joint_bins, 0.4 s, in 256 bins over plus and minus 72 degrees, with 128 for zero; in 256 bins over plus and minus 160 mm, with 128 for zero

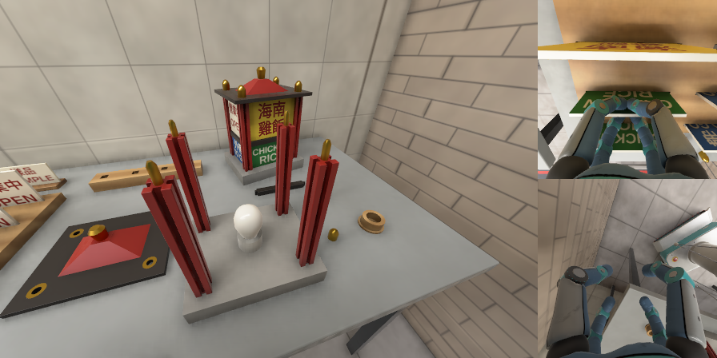R joints 81 88 -101 114 -89 60 120, 388 -418 130, 1 0 -100, -19 98 0, 55, tips 0 -34 123, 34 0 123, 0 34 123, -34 0 123. L joints 61 117 -132 88 -37 32 -70, 87 727 69, 0 -1 -100, 98 -21 0, 5, tips 0 8 123, 9 0 123, 0 -10 123, -11 0 123. Torso joints 418. Base. Head 15 35. Camera 162 23 307, 79 21 -57, 26 -97 0

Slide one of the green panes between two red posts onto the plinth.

128 128 128 128 128 128 128 111 128 128 128 128 128 128 128 128 128 128 128 128 126 132 134 131 121 131 133 0 128 128 128 128 128 127 128 128 128 128 128 128 128 128 128 128 128 128
